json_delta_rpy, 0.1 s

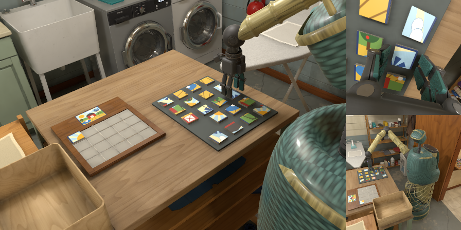R 656 -364 43, 0 0 -100, 0 -100 0, 62. Base. Camera -112 534 794, 64 -48 -59, -65 -76 -8

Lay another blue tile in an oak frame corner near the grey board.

{"arm": {"position": {"x": 0.2, "y": 0.2, "z": -3.2}}}
